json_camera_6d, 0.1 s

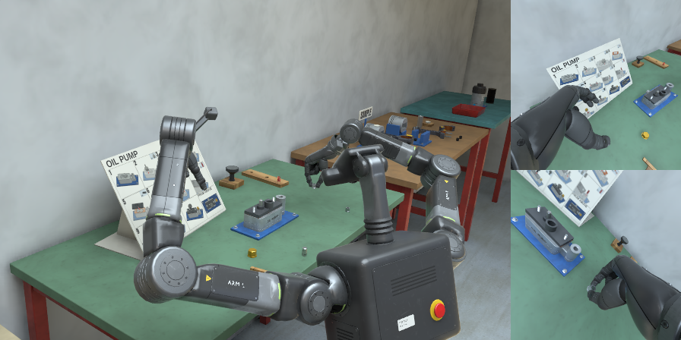R 200 45 1736, -5 94 33, -93 -16 34, 2, tips 15 34 124, 17 57 126, 6 45 63, -10 43 56, -22 42 51. L -157 25 1281, 34 73 60, 66 27 -70, 70, tips 15 -4 125, 24 -89 126, 6 -89 126, -10 -40 66, -22 -39 60. Base. Camera 714, 5 -94 -33
{"right": {"position": [0.200, 0.045, 1.736], "rotation": [-0.372, 0.286, -0.883, -0.927, -0.161, 0.338], "gripper": 0.002, "thumb": [0.015, 0.034, 0.124], "index": [0.017, 0.057, 0.126], "middle": [0.006, 0.045, 0.063], "ring": [-0.010, 0.043, 0.056], "little": [-0.022, 0.042, 0.051]}, "left": {"position": [-0.157, 0.025, 1.281], "rotation": [0.672, -0.631, 0.387, 0.660, 0.274, -0.700], "gripper": 0.070, "thumb": [0.015, -0.004, 0.125], "index": [0.024, -0.089, 0.126], "middle": [0.006, -0.089, 0.126], "ring": [-0.010, -0.040, 0.066], "little": [-0.022, -0.039, 0.060]}, "base": [0.000, 0.000, 0.000]}

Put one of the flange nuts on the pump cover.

{"right": {"position": [0.175, 0.045, 1.721], "rotation": [-0.208, 0.307, -0.929, -0.977, -0.113, 0.182], "gripper": 0.000, "thumb": [0.018, 0.047, 0.120], "index": [0.018, 0.045, 0.121], "middle": [0.006, 0.045, 0.063], "ring": [-0.011, 0.042, 0.056], "little": [-0.021, 0.041, 0.051]}, "left": {"position": [-0.157, 0.025, 1.281], "rotation": [0.672, -0.632, 0.386, 0.660, 0.274, -0.700], "gripper": 0.070, "thumb": [0.015, -0.004, 0.125], "index": [0.024, -0.089, 0.126], "middle": [0.006, -0.089, 0.126], "ring": [-0.010, -0.041, 0.066], "little": [-0.021, -0.039, 0.059]}, "base": [0.000, 0.000, 0.000]}
